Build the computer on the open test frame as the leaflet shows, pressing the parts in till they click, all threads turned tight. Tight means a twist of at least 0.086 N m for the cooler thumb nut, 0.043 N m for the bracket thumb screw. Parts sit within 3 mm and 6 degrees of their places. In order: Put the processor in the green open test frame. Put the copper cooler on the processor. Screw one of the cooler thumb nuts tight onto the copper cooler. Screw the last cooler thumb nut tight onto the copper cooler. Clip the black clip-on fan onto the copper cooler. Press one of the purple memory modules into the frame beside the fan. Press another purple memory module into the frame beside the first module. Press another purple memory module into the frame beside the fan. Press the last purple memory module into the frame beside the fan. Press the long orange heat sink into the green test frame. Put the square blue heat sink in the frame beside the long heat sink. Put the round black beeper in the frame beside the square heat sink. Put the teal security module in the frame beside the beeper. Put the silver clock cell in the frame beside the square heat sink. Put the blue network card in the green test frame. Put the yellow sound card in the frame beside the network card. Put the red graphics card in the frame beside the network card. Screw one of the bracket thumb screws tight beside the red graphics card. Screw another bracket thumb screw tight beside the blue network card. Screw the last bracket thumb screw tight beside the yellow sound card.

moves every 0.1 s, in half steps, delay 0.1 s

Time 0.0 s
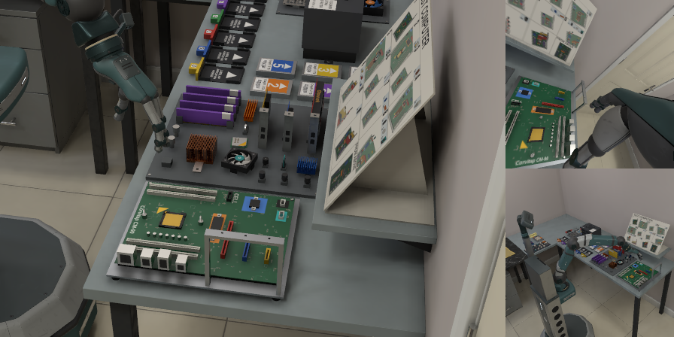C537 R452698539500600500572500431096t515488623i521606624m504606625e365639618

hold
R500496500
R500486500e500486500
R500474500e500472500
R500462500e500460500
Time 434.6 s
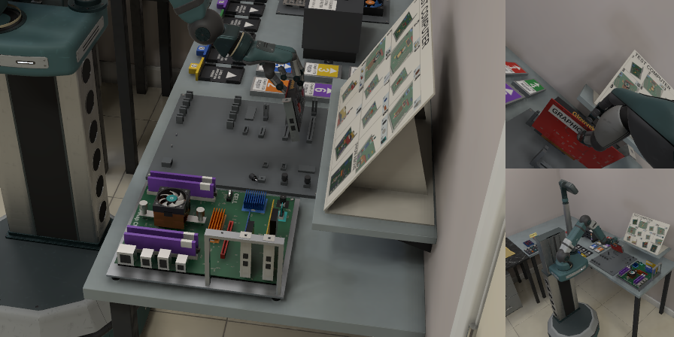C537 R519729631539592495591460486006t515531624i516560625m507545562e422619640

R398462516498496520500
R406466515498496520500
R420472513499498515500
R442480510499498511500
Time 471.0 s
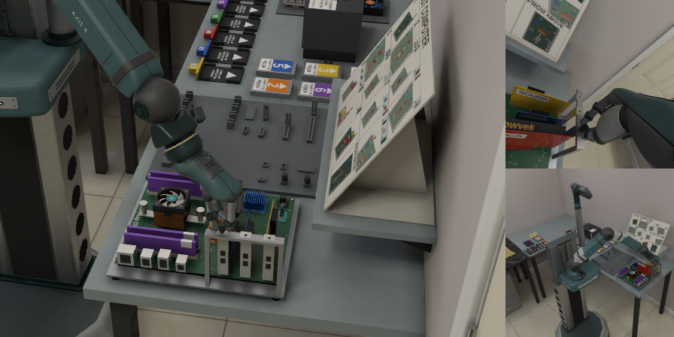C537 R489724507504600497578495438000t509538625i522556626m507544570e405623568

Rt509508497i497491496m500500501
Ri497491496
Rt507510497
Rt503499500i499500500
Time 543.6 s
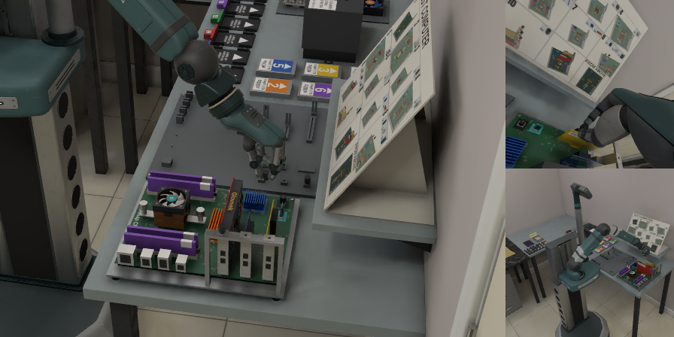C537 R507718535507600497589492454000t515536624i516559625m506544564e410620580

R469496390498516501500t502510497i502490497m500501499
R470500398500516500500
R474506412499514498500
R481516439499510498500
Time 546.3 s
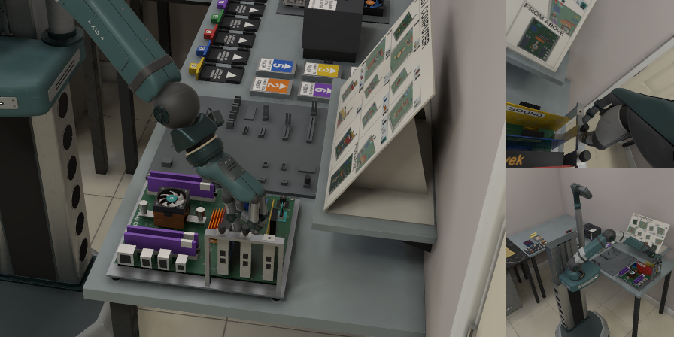C537 R499724505507600495580491440004t506534624i525561625m506545566e409628567

Rt500508500i500493499m500500502
Rt507510499i496490498
Rt510511498i494489497
Rt510506499i496493498
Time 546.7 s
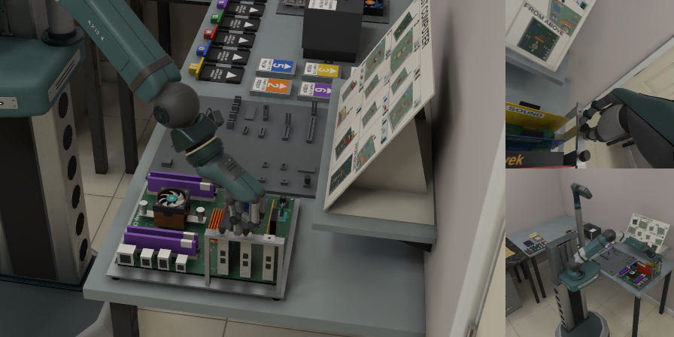C537 R498724505507600495580491440000t506540625i525554625m506545568e409628567

hold
Rt510507498i497493497
Ri496493497m500500501
Rt511509497i496492496
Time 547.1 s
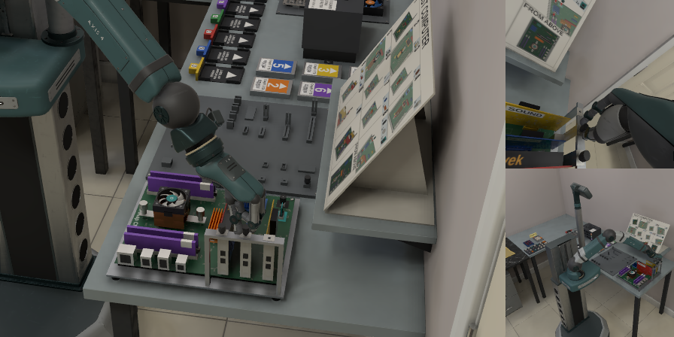C537 R499724505507600495580491440000t508538625i522556626m506545569e409628567

Ri496491496
Rt510511496i497490496
hold
Rt507513495
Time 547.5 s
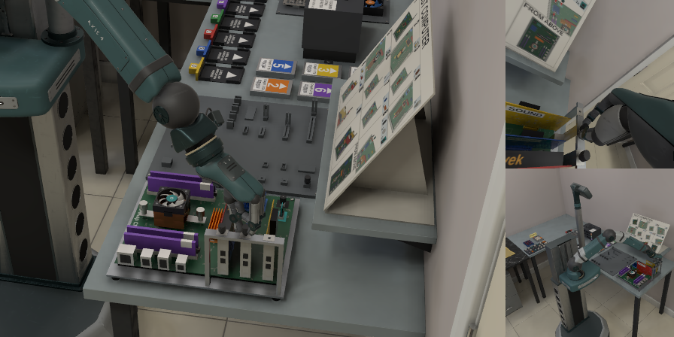C537 R498724505507600495580491440001t513536625i517558626m506545569e409628567

Rt503499500i499501500
Rt503496500i499505500
Rt502496500
Rt497497500i502503500
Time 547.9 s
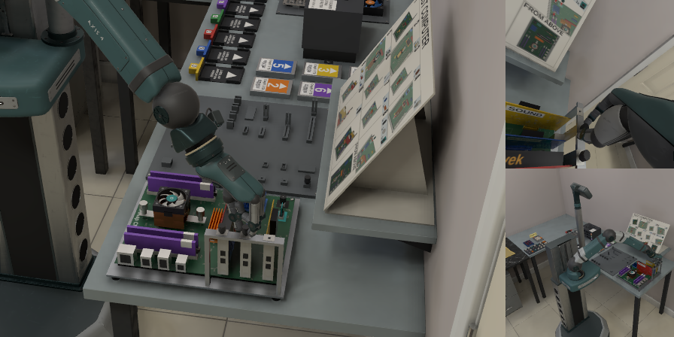C537 R498724505507600495580491440005t517533625i516561626m506545569e409628567

Rt491500500i507500500
Rt488504500i511497500
Rt489506500i510495500
Rt496508499i504493499
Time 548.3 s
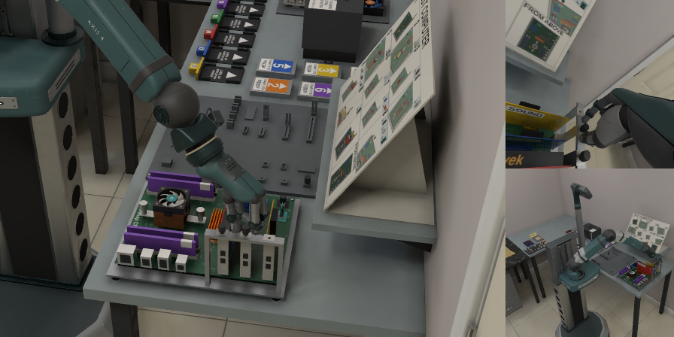C537 R499724505507600495580491440005t507533625i525561626m506545569e409628567

Rt504510499i498491498
Rt509511498i494489497
Rt510506499i495492498
Rt510506499i497493498
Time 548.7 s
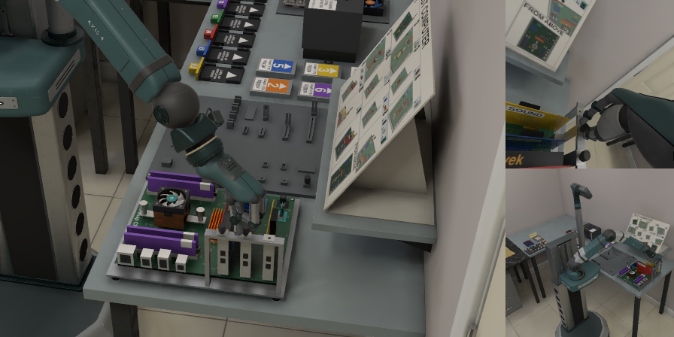C537 R499724505507600495580491440000t506540625i524554625m506545569e409628567

Ri497493497
Rt510508498
Rt509508497i496492496
Rt510509496i496491496
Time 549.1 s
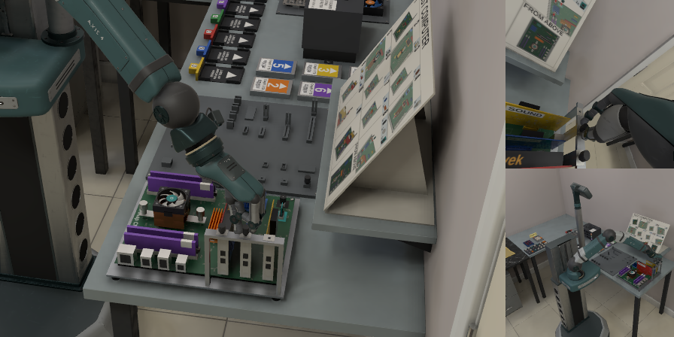C537 R498724505507600495580491440000t509538625i522556626m506545569e409628567

Rt510510496
Ri498490496
Rt508512496i499489496
Rt504500500i498501500
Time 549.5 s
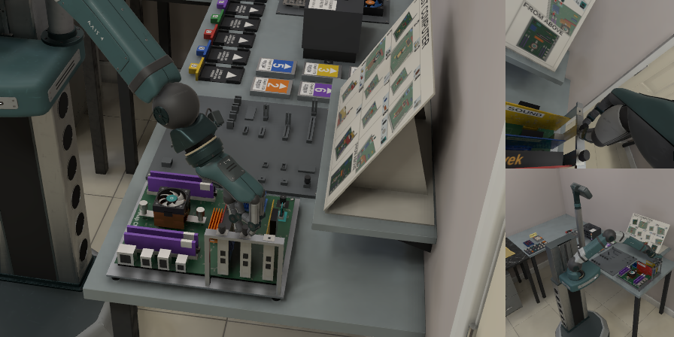C537 R498724505507600495580491440001t514536625i516558626m506545569e409628567

Rt503497500i499503500
Rt503496500i500505500
Rt500497500
Rt494499500i505502500
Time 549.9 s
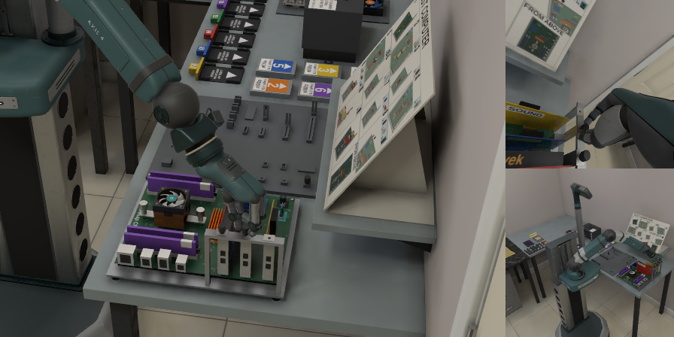C537 R499724505507600495580491440006t517532625i516562626m506545569e409628567

Rt489503500i510498500
Rt488506500i511495500
Rt493507499i507494499
Rt501508499i500492499
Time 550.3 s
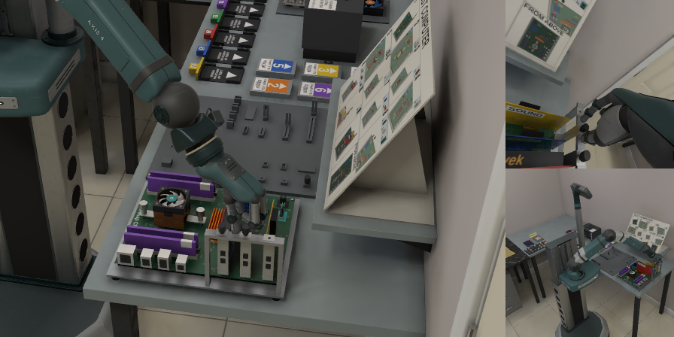C537 R499724505507600495580491440001t504536625i527558626m506545569e409628567

Rt507510498i495489497
Rt509510498i494488497
Rt510506499i496493498
hold
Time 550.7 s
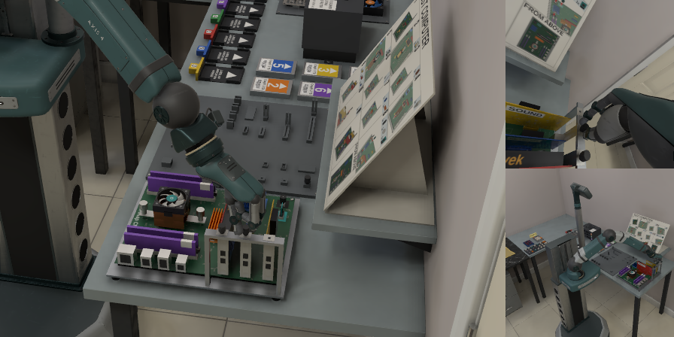C537 R499724505507600495580491440000t506540624i524554626m506545569e409628567

Rt510507498i497493496
Ri496493496
Rt510509497i496492496
Rt510510496i496491496
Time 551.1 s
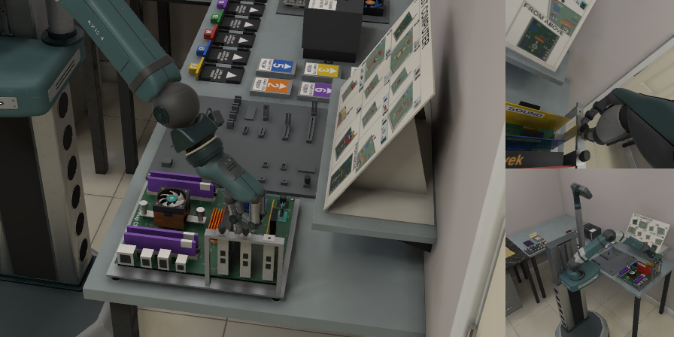C537 R499724505507600495580491440000t510537625i520557625m506545569e409628567

Rt509511496
Rt508512496i499489496
hold
Rt503499500i499502500
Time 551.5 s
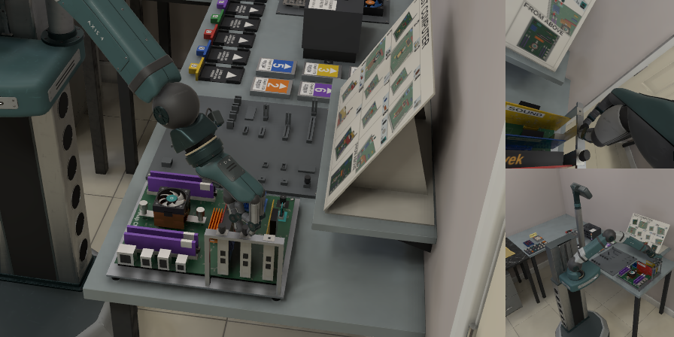C537 R498724505507600495580491440001t515536625i516558625m506545569e409628567

Rt503496500i499505500
Rt501496500
Rt496497500i503503500
Rt490501500i508499500
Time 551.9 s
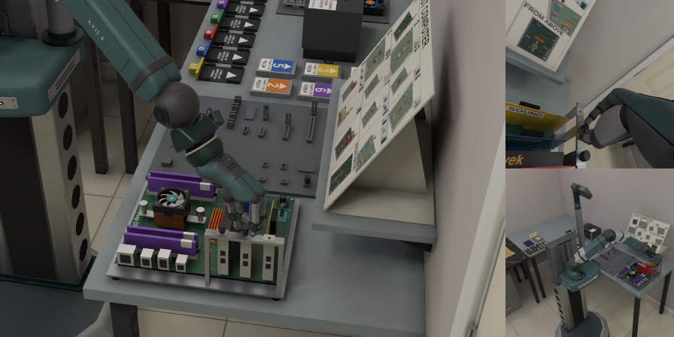C537 R499724505507600495580491440007t516532625i516563625m506545569e409628567

Rt488505500i511496500
Rt491507500i509494500
Rt498508499i503493499
Rt505510499i497490498
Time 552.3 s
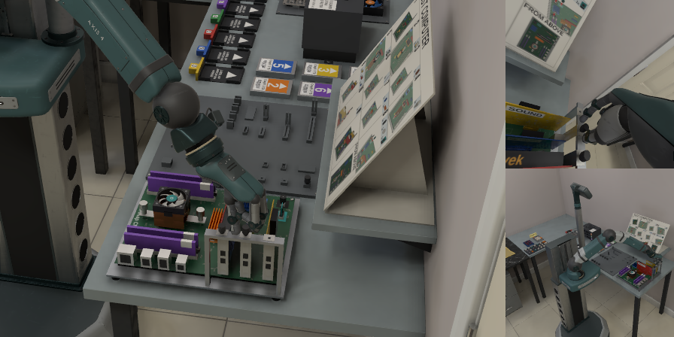C537 R499724505507600495580491440000t504538625i528557625m506545569e409628567

Rt509511498i494489497
Rt510506499i495493498
hold
Rt510506498
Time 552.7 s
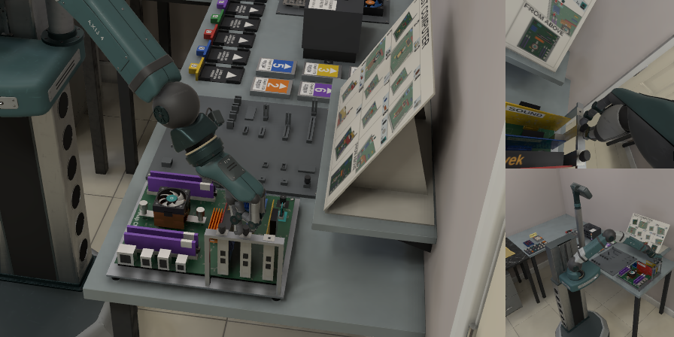C537 R499724505507600495580491440000t507539625i523555626m506545569e409628567

Ri497493497
Rt510509497i497492496
Ri496491496
Rt510511496
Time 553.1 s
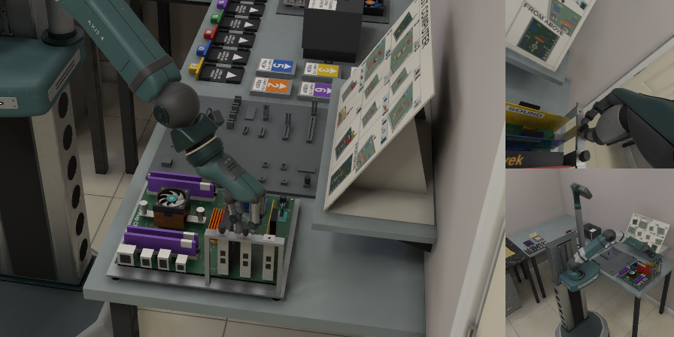C537 R499724505507600495580491440000t510537625i520557626m506545569e409628567

Ri497490496
Ri499489496
Rt504500500i499501500
Rt503497500i500504500
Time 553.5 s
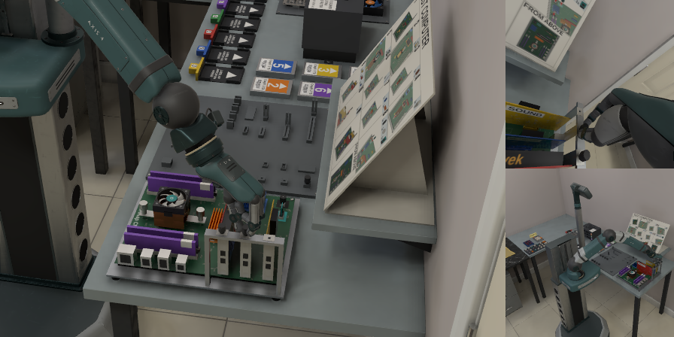C537 R498724505507600495580491440002t515535625i516559626m506545569e409628567

Rt502496500i499505500
Rt498497499i501503499
Rt492499500i506501500
Rt488503500i510497500
